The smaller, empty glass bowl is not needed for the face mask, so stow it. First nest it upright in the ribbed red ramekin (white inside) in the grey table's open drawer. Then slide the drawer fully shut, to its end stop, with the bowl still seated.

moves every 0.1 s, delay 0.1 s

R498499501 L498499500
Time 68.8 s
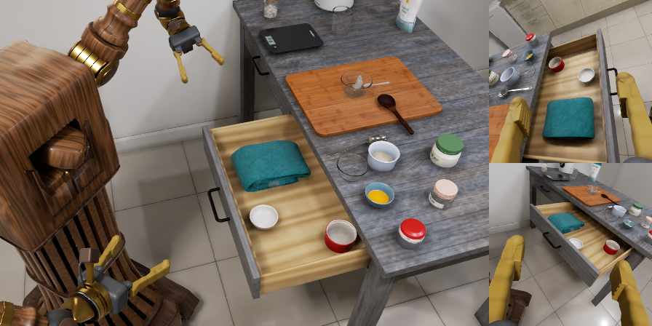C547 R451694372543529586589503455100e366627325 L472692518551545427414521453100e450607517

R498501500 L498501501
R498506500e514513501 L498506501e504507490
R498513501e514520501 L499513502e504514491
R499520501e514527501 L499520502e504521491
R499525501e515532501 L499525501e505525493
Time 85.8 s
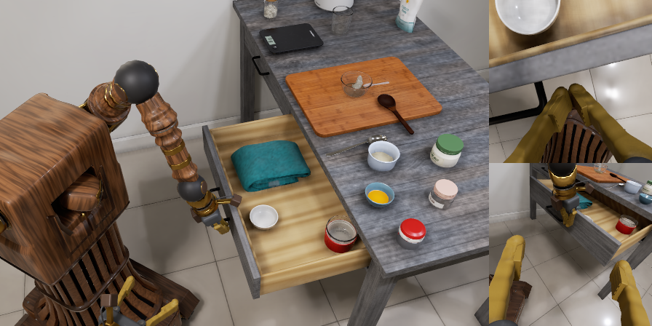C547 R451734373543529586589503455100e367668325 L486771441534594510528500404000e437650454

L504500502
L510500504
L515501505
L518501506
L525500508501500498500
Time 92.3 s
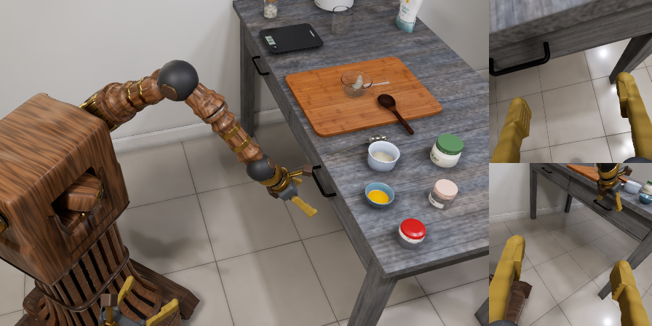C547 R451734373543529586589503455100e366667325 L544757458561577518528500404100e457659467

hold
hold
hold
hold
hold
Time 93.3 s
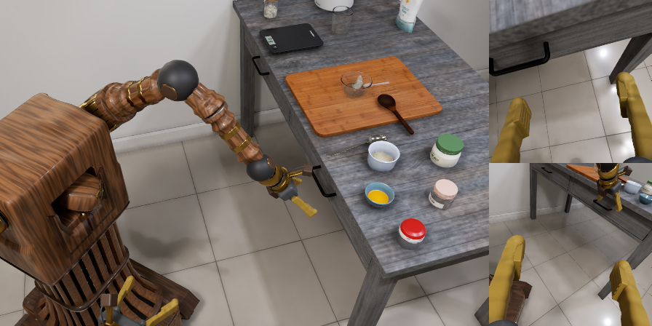C547 R451734373543529586589503455100e366667325 L544757458561577518528500404100e457659467

done
